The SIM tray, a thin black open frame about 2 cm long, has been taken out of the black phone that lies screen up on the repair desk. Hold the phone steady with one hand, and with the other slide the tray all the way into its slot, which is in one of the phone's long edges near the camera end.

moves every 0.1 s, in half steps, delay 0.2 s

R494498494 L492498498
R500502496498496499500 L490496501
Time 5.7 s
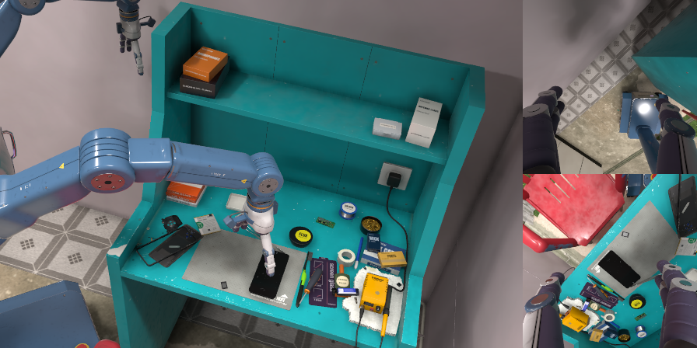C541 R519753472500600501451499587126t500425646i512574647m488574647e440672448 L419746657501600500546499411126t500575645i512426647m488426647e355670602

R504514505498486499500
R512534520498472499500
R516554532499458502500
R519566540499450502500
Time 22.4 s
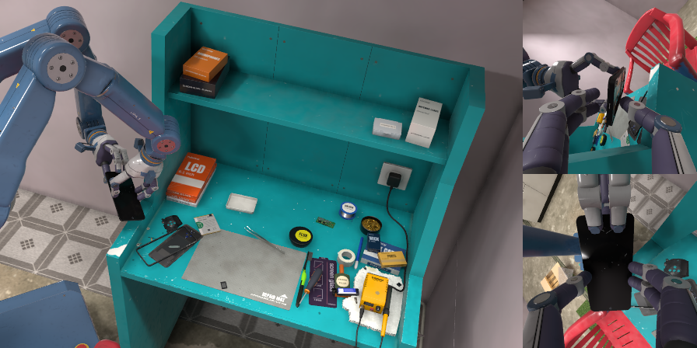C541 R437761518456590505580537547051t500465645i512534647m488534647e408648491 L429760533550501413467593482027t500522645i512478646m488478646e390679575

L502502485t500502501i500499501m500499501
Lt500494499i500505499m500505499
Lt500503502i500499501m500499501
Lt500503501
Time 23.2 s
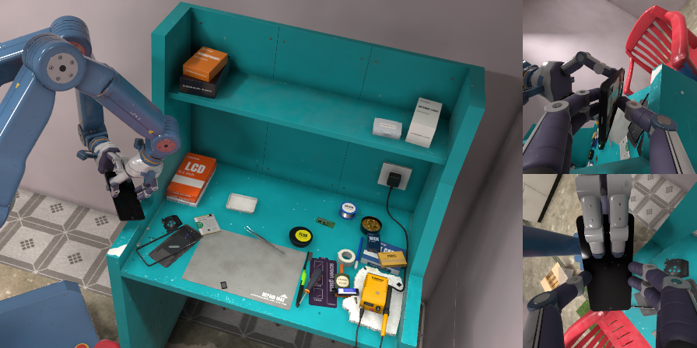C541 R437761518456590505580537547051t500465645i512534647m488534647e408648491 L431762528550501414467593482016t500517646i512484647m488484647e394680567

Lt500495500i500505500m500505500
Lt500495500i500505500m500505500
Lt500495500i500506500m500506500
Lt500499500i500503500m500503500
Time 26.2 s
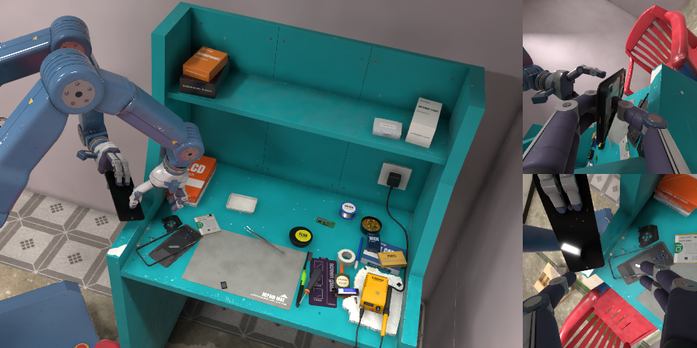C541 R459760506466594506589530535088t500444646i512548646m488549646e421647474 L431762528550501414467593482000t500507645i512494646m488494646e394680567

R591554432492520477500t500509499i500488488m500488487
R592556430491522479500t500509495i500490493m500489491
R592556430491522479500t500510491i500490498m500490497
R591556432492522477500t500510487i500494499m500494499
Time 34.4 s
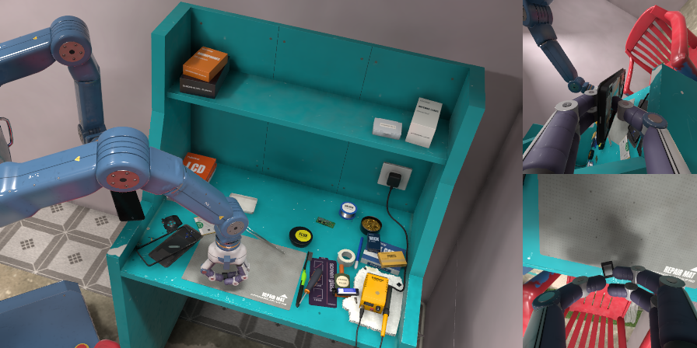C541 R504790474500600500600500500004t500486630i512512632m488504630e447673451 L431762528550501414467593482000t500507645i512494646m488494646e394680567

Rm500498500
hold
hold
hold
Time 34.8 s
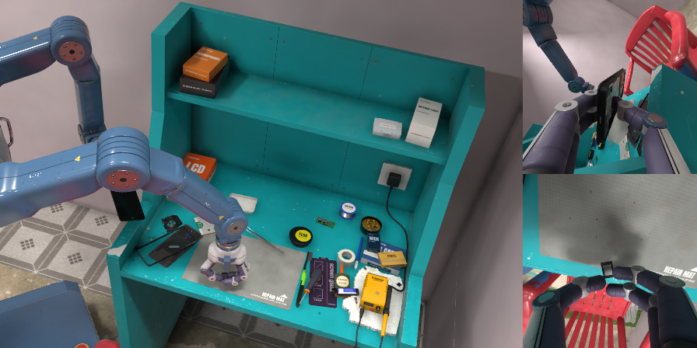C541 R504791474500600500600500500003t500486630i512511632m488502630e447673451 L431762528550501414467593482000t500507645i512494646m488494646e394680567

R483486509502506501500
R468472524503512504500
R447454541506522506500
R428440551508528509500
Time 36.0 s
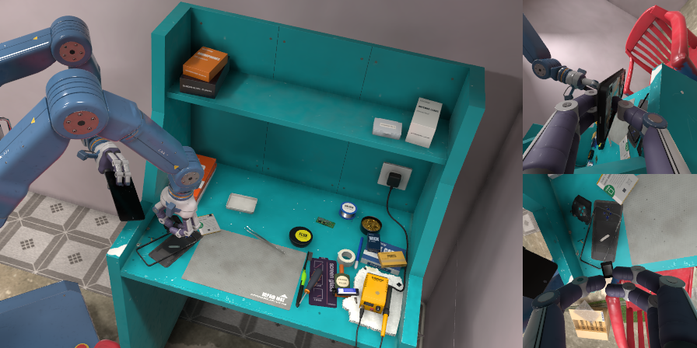C541 R467765494486599509586517452003t500486630i512511632m488501630e427648457 L431762528550501413467593482000t500507645i512494646m488494646e394680567

R383462496488548521500
R381476495482548524500
R387494501479546529500
R403508510479540529500
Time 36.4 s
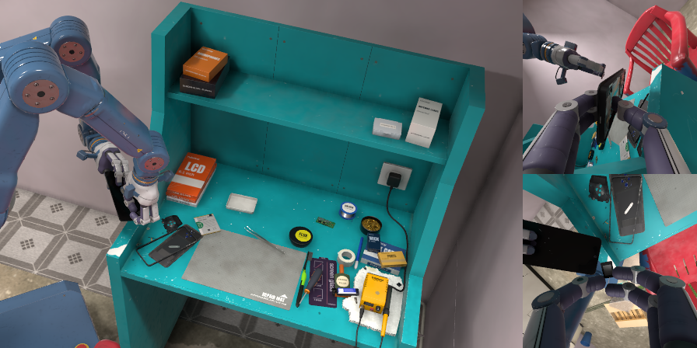C541 R443756494477597508563521425003t500486630i512511632m488501630e410637459 L431762528550501413467593482000t500507645i512494646m488494646e394680567

R435518518484530525500
R459524523488522521500
R478522522494514515500
R485520519496510511500
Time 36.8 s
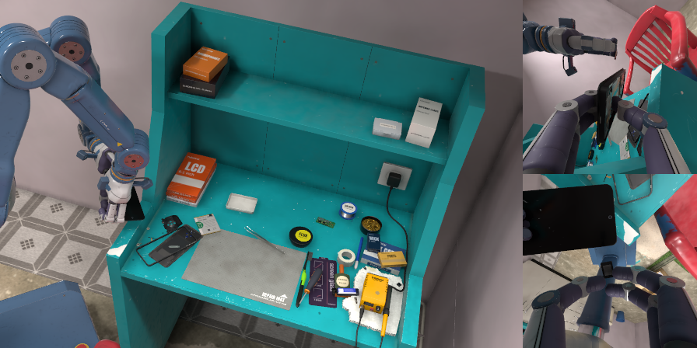C541 R426758496462593502537518409003t500486630i512511632m488501630e400636474 L431762528550501414467593482000t500507645i512494646m488494646e394680567

R489510512497506505500
R493504505
Lt500483491i500517491
hold
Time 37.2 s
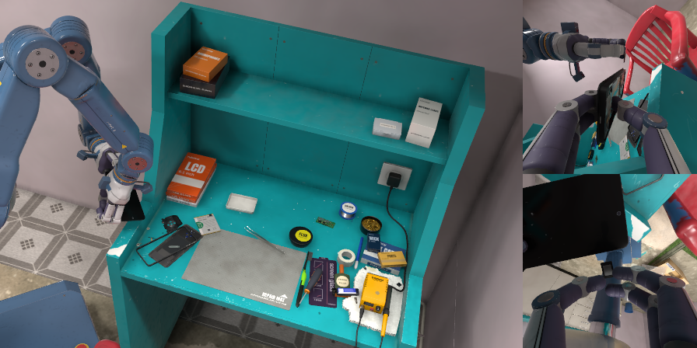C541 R424761500457590502530516406003t500486630i512511632m488501630e403641482 L431762528550501414467593482000t500507645i512494646m488494646e394680567

hold
R501500503503500499500
R504500505504502500500
R507502504505502498500
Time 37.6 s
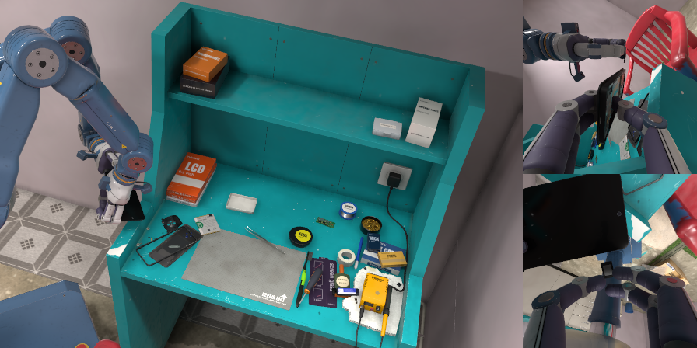C541 R424762500457590502530517406003t500486630i512511632m488501630e403641482 L431762528550501414467593482000t500507645i512494646m488494646e394680567

R507502504
R503500504503500499500
hold
R496498500
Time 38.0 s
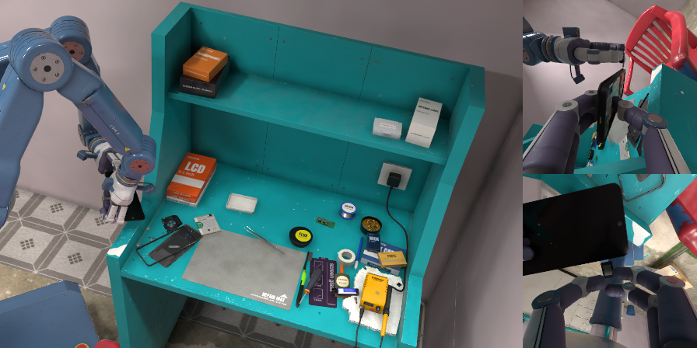C541 R427762501457590505530519406003t500486630i512511632m488501630e405641480 L431762528550501414467593482000t500507645i512494646m488494646e394680567

hold
hold
hold
hold
hold
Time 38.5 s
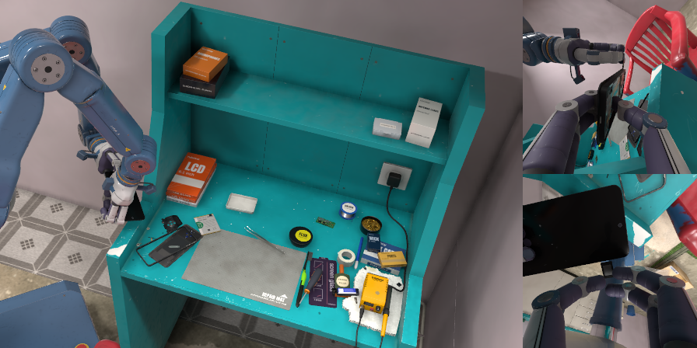C541 R427762501457590505529520406003t500486630i512511632m488501630e406641480 L431762528550501414467593482000t500507645i512494646m488494646e394680567

R495498502
hold
R495498502
hold
hold
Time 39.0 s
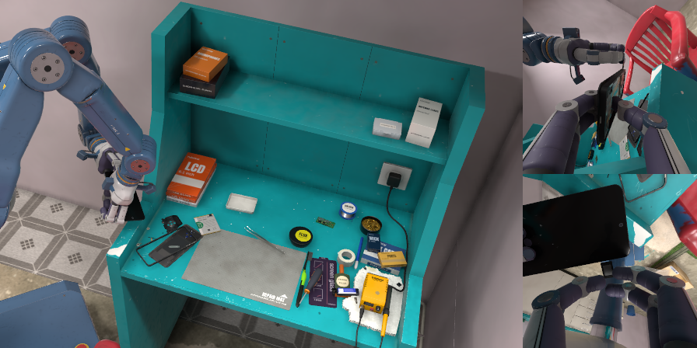C541 R426762501457590505530520406003t500486630i512511632m488501630e406641480 L431762528550501414467593482000t500507645i512494646m488494646e394680567

R498500499
R500500500500498500500
hold
R499498502
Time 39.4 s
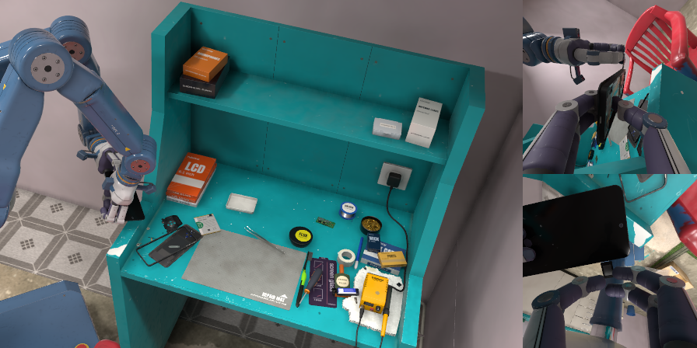C541 R427762501457590505530520407003t500486630i512511632m488501630e406641480 L431762528550501414467593482000t500507645i512494646m488494646e394680567

R499498502
R499498502
R499500502
R501500503
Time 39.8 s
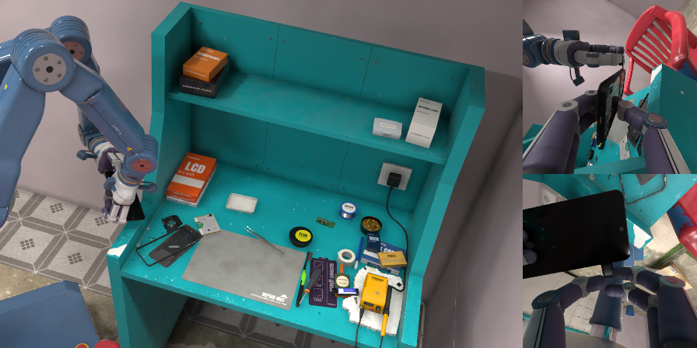C541 R427762502457590505530520407003t500486630i512511632m488501630e406641480 L431762528550501414467593482000t500507645i512494646m488494646e394680567

R501500503
R501500503
hold
hold
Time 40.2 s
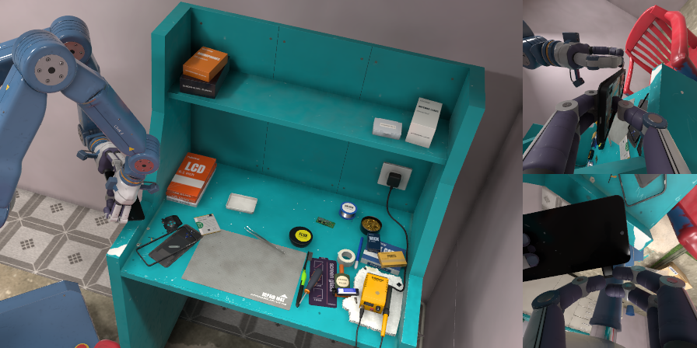C541 R428763502457590505530520407003t500486630i512511632m488501630e407642481 L431762528550501414467593482000t500507645i512494646m488494646e394680567

hold
R497500501
R499500502
hold
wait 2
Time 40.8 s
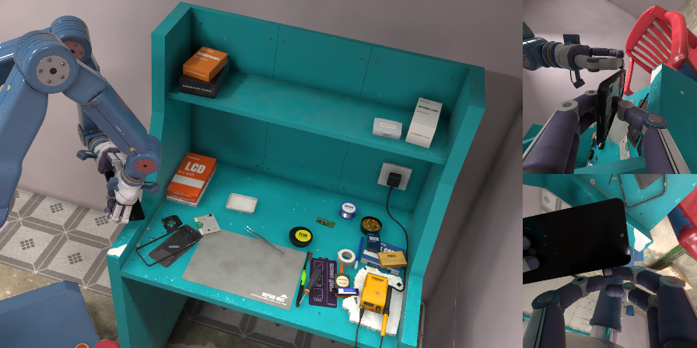C541 R429763502457590505530520407003t500486630i512511632m488501630e408642481 L431762528550501414467593482000t500507645i512494646m488494646e394680567

Rt500502499i500497498m500499500
Rt500501500i500499500m500500499
Rt500498500i500502500m500503500
Rt500495500i500505500m500505500
Rt500489500i500511500m500517501
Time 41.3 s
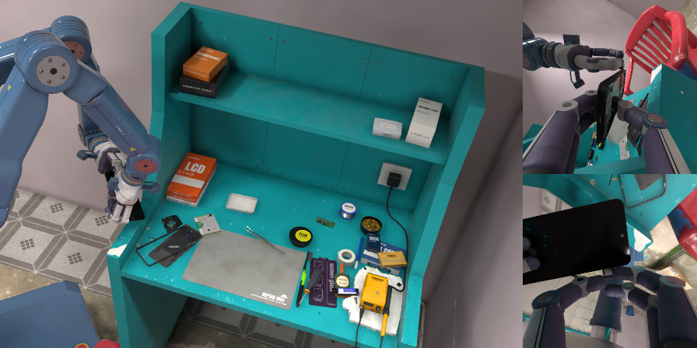C541 R429763502457590505530520407003t500486630i512511632m488501629e408642481 L431762528550501414467593482000t500507645i512494646m488494646e393680567

Rt500492499i500511499m500518501
Rt500495500m500515501
Rt500499500i500502500
hold
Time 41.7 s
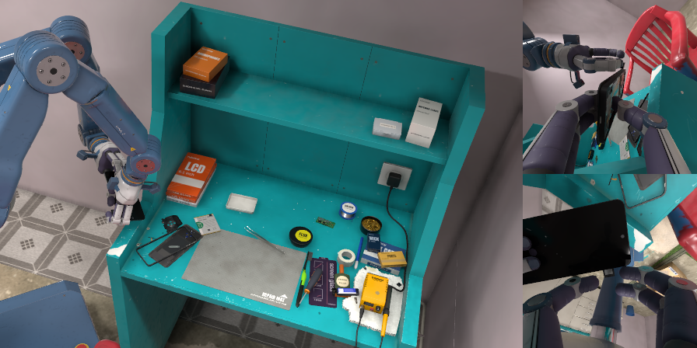C541 R429763502457590505530520407025t500477630i512521631m488517630e408642481 L431762528550501414467593482000t500507645i512494646m488494646e394680567

Ri500499500
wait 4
R490494494
R483490490
R477488487
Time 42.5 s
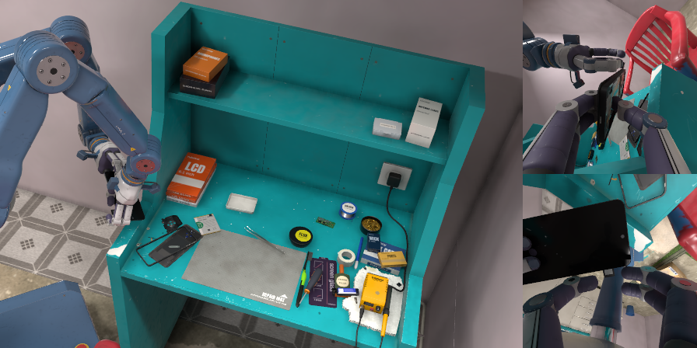C541 R429763502457590505530520407028t500476630i512522631m488522631e408642481 L431762528550501414467593482000t500507645i512494646m488494646e394680567

R476490489
R483492493
hold
hold
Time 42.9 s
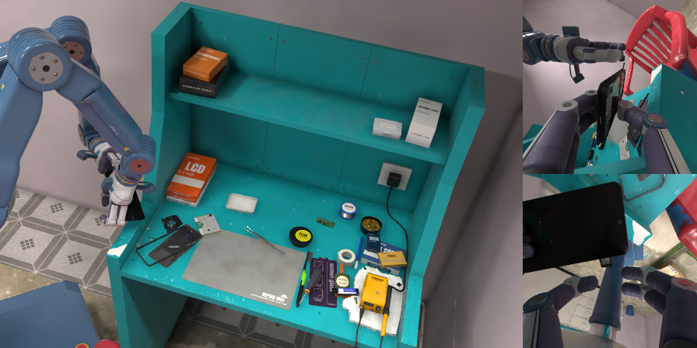C541 R426761500457590505530520407028t500476630i512522631m488522631e405640480 L431762528550501414467593482000t500507645i512494646m488494646e394680567

hold
R495500502499506497500t500511500i500489500m500489500
R491500504502516492500t500502499i500498499m500499500
R488500505502526488500t500503500i500496500m500496500
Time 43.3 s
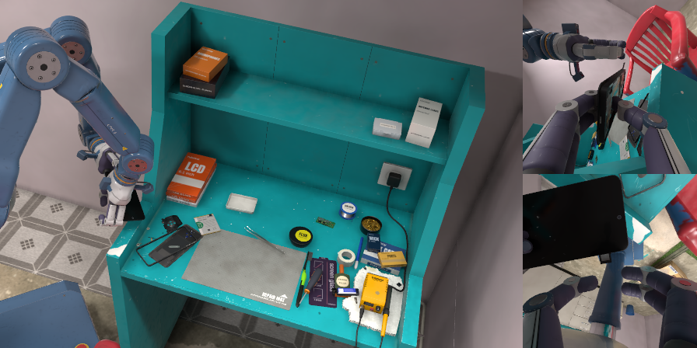C541 R425761500457590505530520407028t500476630i512522631m488522631e404640480 L431762528550501414467593482000t500507645i512494646m488494646e394680567

R486502504504532484500t500502500i500495500m500495500
R484502505504534481500t500503500i500495500m500495500
R484502505503532483500t500504500i500495500m500495500
R489502503501524487500t500504500
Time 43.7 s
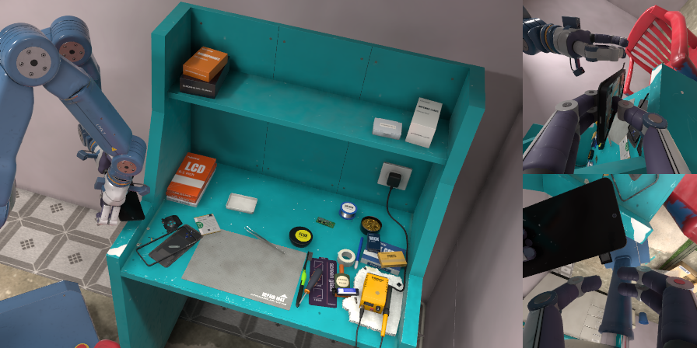C541 R424762501465593512516519403017t500482630i512516631m488516631e399638479 L431762528550501414467593482000t500507645i512494646m488494646e394680567

R492502502500516491500t500504500
R493500501500508496500t500501498i500498499m500498499
R493500501t500500499i500499500m500499500
Rt500501500
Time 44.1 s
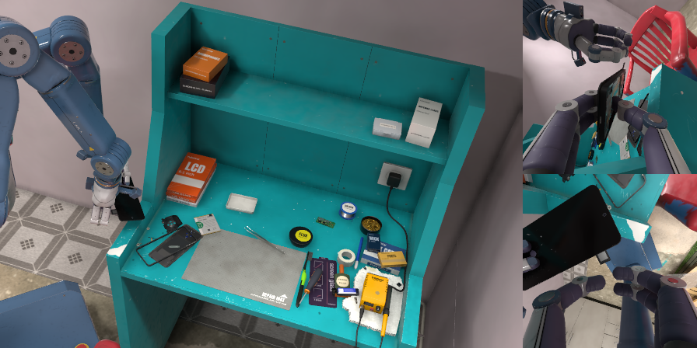C541 R423763502478596518500519402008t500486630i512511631m488512631e390637483 L431762528550501414467593482000t500507645i512494646m488494646e394680567

hold
Rt500505500i500495500m500495500
R492500502503500499500t500505500
R492502502504502497500t500505500i500495500m500495500
Rt500504500i500497500m500496500
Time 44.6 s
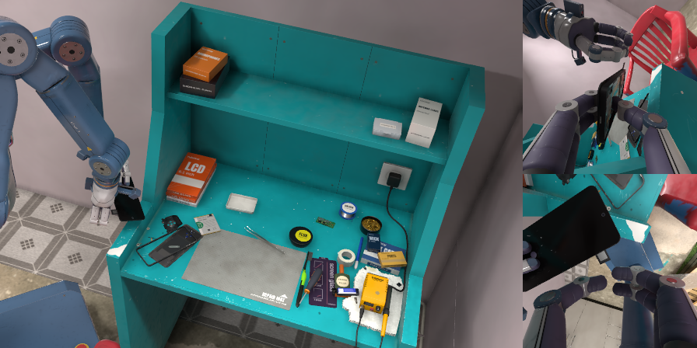C541 R423763501479596519499519402004t500489630i512510631m488510631e389637484 L431762528550501414467593482000t500507645i512494646m488494646e394680567

Rt500500499i500498499m500499499
R494500503t500502498i500497498m500497498
Rt500502498i500497498
R498500503
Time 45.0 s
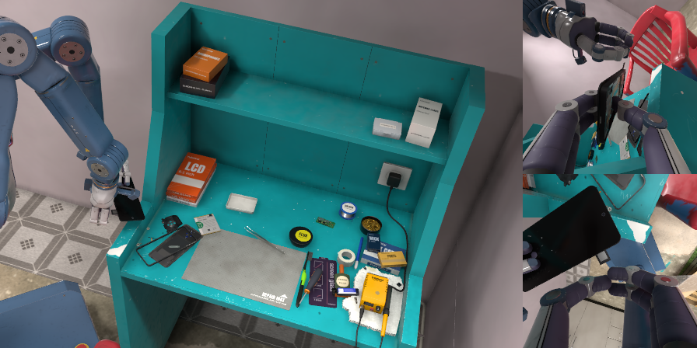C541 R423763502480596520498520402000t500493629i512505631m488505631e389637484 L431762528550501414467593482000t500507645i512494646m488494646e394680567

R500502504t500501500i500499500m500499500
R502502505501500498500
R502500505
R502498505
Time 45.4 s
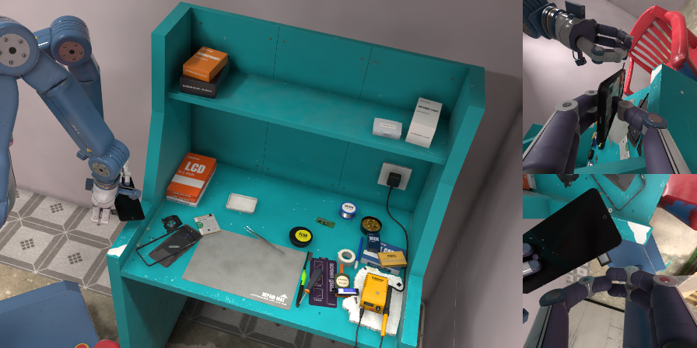C541 R424764502480596520498520402000t500494628i512504630m488504630e390637484 L431762528550501414467593482000t500507645i512494646m488494646e394680567

R500498504
hold
hold
R495500502
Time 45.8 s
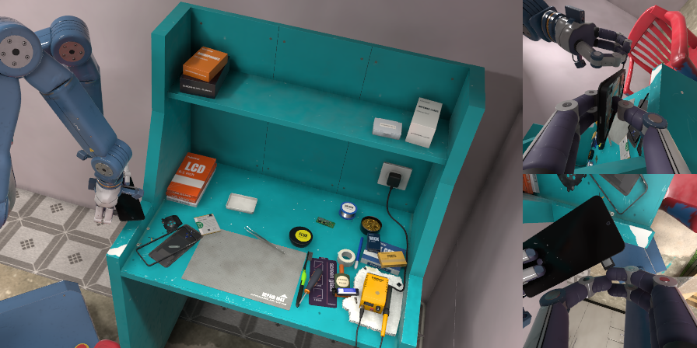C541 R425764503481596521498521402000t500494629i512504630m488504630e391637483 L431762528550501414467593482000t500507645i512494646m488494646e394680567

hold
hold
R498500503
R501500507
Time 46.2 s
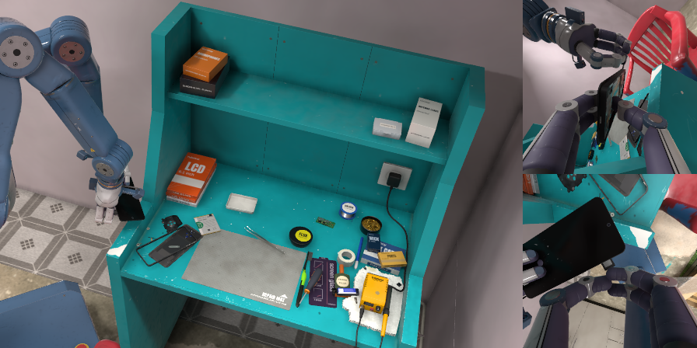C541 R426764503481596521498521402000t500494629i512504630m488504630e392637483 L431762528550501414467593482000t500507645i512494646m488494646e394680567

R502502508
R502502505
hold
hold
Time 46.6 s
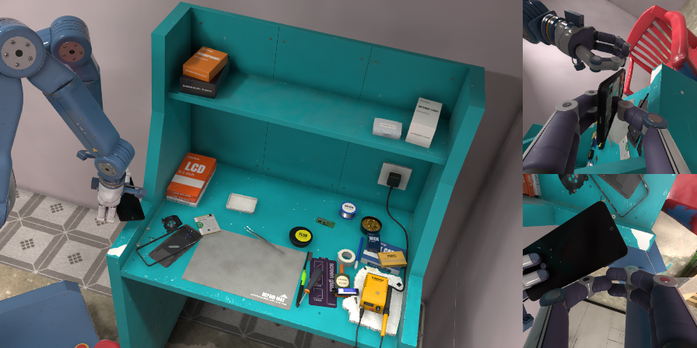C541 R427764504481596521498521402000t500494629i512504630m488504630e393638484 L431762528550501414467593482000t500507645i512494646m488494646e394680567

hold
R489496499
R486494497
R482492495
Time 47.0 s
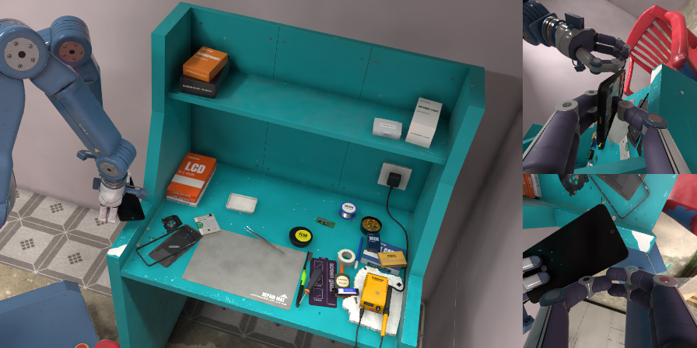C541 R428764504481596521498521402000t500494629i512504630m488504630e394638483 L431762528550501414467593482000t500507645i512494646m488494646e394680567

R479488493
R483484493
R490480494500496500500
R497476496507476499500
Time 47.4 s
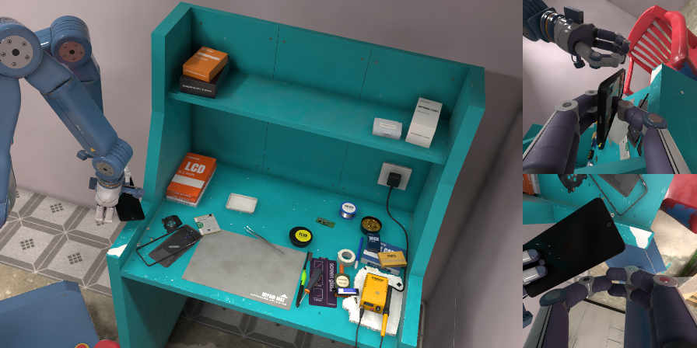C541 R426763503481596521498521402000t500494629i512504630m488504630e391637483 L431762528550501414467593482000t500507645i512494646m488494646e394680567

R504476500513456498500
R511478501515444497500
R514482503515442497500
R516488509515442494500
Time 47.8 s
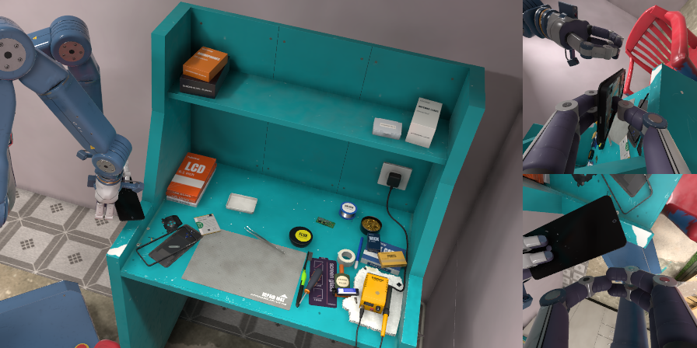C541 R426758502478595522514525404000t500494629i512504630m488504630e392634476 L431762528550501414467593482000t500507645i512494646m488494646e394680567

R516492516513442493500
R516494520513442493500
R517496523515442494500
R515496522515444497500
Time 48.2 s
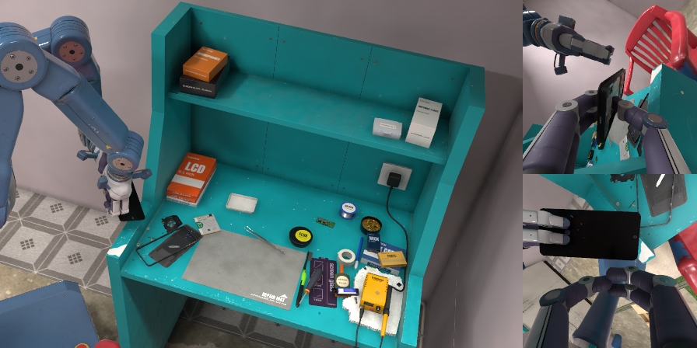C541 R430756504472594521552533421000t500494629i512504630m488504630e398634471 L431762528550501414467593482000t500507645i512494646m488494646e394680567

R513496521515442497500
R512498523515440497500
R512498523515444497500
R511498522515444497500 Lt500483492i500517490
